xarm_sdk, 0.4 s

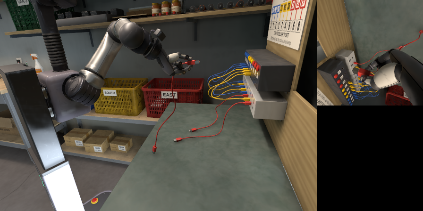R 289 -518 414, 91 -41 0, 0 0 -100, 2, tips 12 29 104, 13 50 105, 6 38 53, -9 36 46. Base. Camera -194 -878 521, 62 68 -39, 71 -70 -7
arm.set_servo_cartesian([289.0, -517.6, 414.0, -89.8, -0.1, -114.0])
arm.set_gripper_position(20)
arm.move_thumb(11.5, 29.3, 103.6)
arm.move_index(13.5, 49.9, 104.5)
arm.move_middle(5.5, 37.8, 52.6)
arm.move_ring(-8.5, 36.5, 46.2)
base.move(0.0, 0.0, 0.0)

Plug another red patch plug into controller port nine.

arm.set_servo_cartesian([318.9, -524.2, 363.6, -89.9, -0.2, -114.0])
arm.set_gripper_position(0)
arm.move_thumb(13.7, 39.3, 100.6)
arm.move_index(15.2, 40.3, 101.5)
arm.move_ring(-8.5, 36.5, 46.1)
base.move(0.1, 0.1, 0.0)
